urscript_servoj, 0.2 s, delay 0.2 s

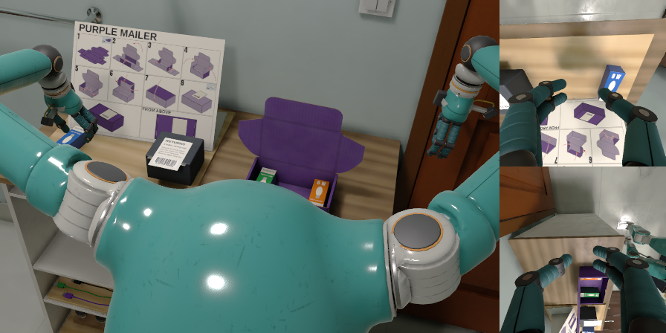R joints 106 68 -95 72 115 -80 -156, 560 -323 224, -1 12 -99, -100 2 1, 30, tips 0 -24 145, 12 23 147, -12 23 147. L joints 77 93 -81 82 104 -58 -93, 505 529 137, 25 -3 -97, 14 99 0, 47, tips 0 33 145, 12 -32 147, -12 -31 147. Torso joints 470. Base. Camera -521 -96 995, 75 14 -64, 21 -98 4
servoj([1.8488, 1.1953, -1.6649, 1.2626, 2.0123, -1.4037, -2.7296]) # right
rq_move(194) # right
set_thumb([0.000, -0.024, 0.145]) # right
set_index([0.012, 0.023, 0.147]) # right
set_middle([-0.012, 0.023, 0.147]) # right
servoj([1.3445, 1.6176, -1.4139, 1.4353, 1.8132, -1.0126, -1.6176]) # left
rq_move(159) # left
set_thumb([0.000, 0.033, 0.145]) # left
set_index([0.012, -0.032, 0.147]) # left
set_middle([-0.012, -0.031, 0.147]) # left
set_torso([0.470])
set_base([0.000, 0.000, 0.0000])

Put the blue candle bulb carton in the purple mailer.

servoj([1.8489, 1.1935, -1.6650, 1.2614, 2.0122, -1.4041, -2.7290]) # right
set_thumb([0.000, -0.025, 0.145]) # right
servoj([1.3439, 1.6162, -1.4139, 1.4322, 1.8144, -1.0124, -1.6196]) # left
rq_move(158) # left
set_index([0.012, -0.031, 0.147]) # left
set_middle([-0.012, -0.032, 0.147]) # left
set_base([0.006, 0.038, -0.0249])
